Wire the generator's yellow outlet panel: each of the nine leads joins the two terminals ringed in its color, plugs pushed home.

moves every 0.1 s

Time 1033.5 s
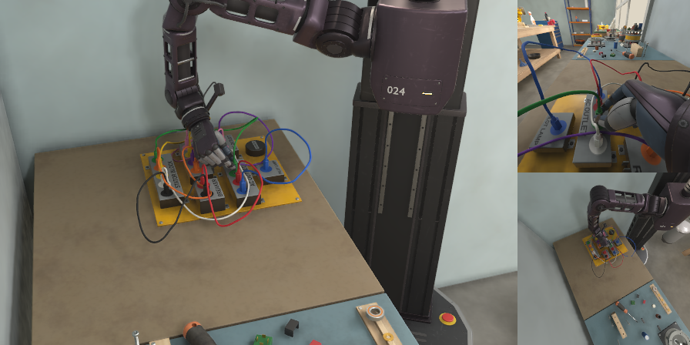C533 R482692557564577496496498400000t515531604i513549606m506538552r491536547l482535543e465597572

R501502499501488500500
hold
hold
hold
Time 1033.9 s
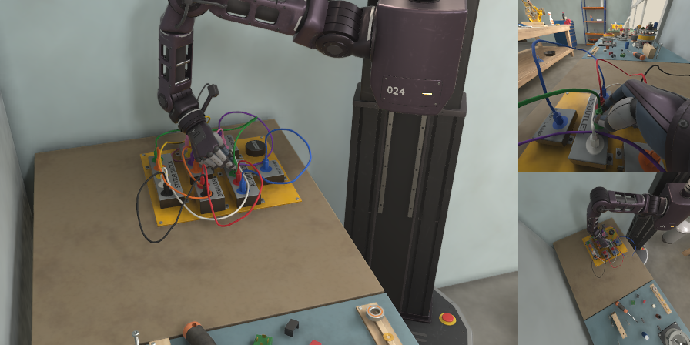C533 R482692557564577503506498400000t515531604i513549606m506538552r491536547l482535543e465597570

R501502501500493501500t502531483i507467480
R501503501500486501500t503533482i508465479
R501503501501482500500t503533481i508465478
R501504501501484500500
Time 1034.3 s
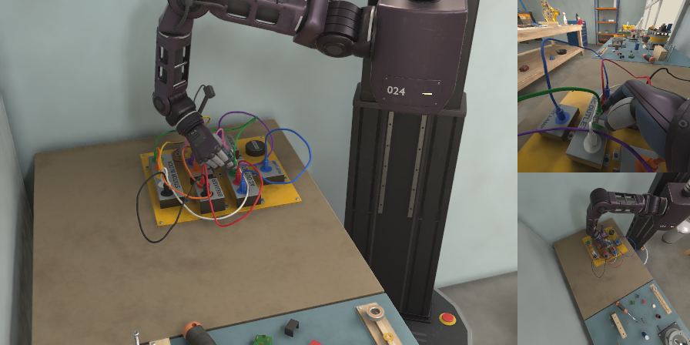C533 R482692557563577511520498402000t515532604i513549606m506538552r491536547l482535543e465598568

R501504503501495500500
R501504504500508501500
R501503505501516501500
R501503505501518501500
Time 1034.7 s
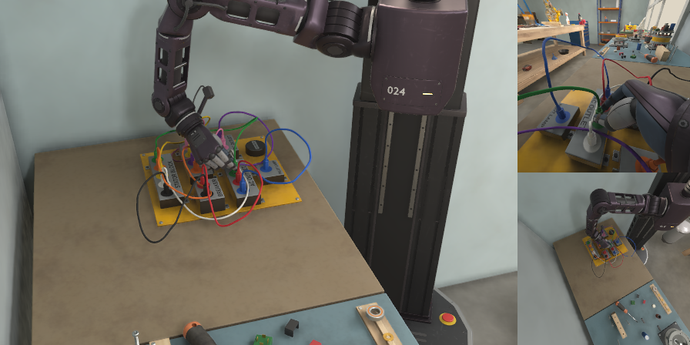C533 R482693557563577511519498402000t515532604i513550606m506538552r491536547l482535543e465598569

R501503505501518500500
R502503505500518500500
R502503505501519500500
R502503504501517501500
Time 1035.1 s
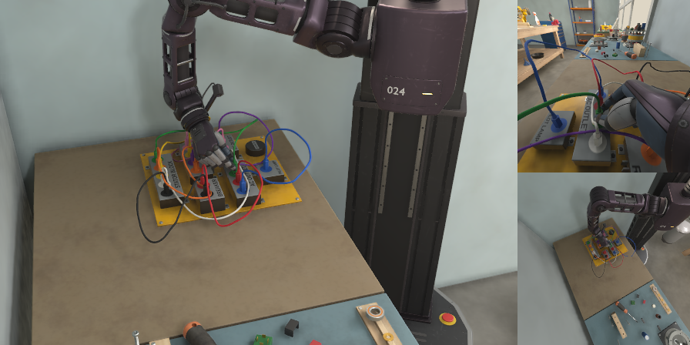C533 R482693557564577493492498400000t514532604i513550606m506538552r491536547l482535543e465598572

R502503503501505500500
R502503501501492500500
R501504500501484500500
R500504499501483501500
